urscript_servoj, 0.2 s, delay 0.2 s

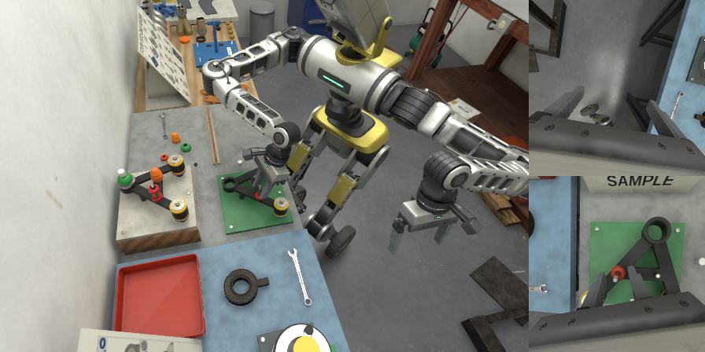R joints 88 9 -95 102 -112 92 110, 413 22 100, 32 -9 -94, -27 -96 0, 38. L joints 133 98 -113 129 -98 109 -92, 303 434 208, 13 22 -97, 87 -50 0, 110. Torso joints 325. Base. Camera 794 411 836, -45 -44 -78, -73 68 3
servoj([1.5275, 0.1493, -1.6627, 1.7882, -1.9528, 1.6042, 1.9221]) # right
rq_move(166) # right
servoj([2.3173, 1.7164, -1.9760, 2.2479, -1.7076, 1.8962, -1.6073]) # left
rq_move(0) # left
set_torso([0.325])
set_base([0.000, 0.000, 0.0000])

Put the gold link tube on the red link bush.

set_base([-0.060, 0.000, -0.0024])
